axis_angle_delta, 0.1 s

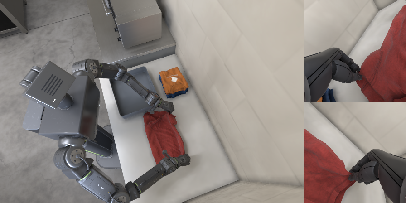R 596 -185 61, 21 6 -98, 93 30 21, 0, tips 12 33 106, 18 44 106, 1 44 106, -11 38 102, -23 40 92. L 518 123 80, 20 -5 -98, -96 21 -21, 0, tips 12 -31 106, 18 -43 106, 4 -41 106, -11 -38 103, -23 -39 92. Base. Camera 443 -279 1208, -4 40 -92, 100 -1 -5

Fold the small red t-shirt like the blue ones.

right position: -1.4 -0.3 0.1; rotation: 0.32 -0.95 0.00 5.0; gripper: 0.0; thumb: 0.4 2.8 -1.3; index: -0.2 -1.5 -0.6; middle: 0.2 -0.9 -0.5; ring: 0.0 0.0 0.0; little: 0.0 0.0 0.0
left position: -2.0 -0.5 0.2; rotation: -0.20 -0.98 0.00 4.9; gripper: 0.0; thumb: 0.4 -2.8 -1.2; index: -0.3 1.5 -0.7; middle: 0.0 0.9 -0.5; ring: 0.0 0.0 0.0; little: 0.0 0.0 0.0
base: 0.0 0.0 0.0
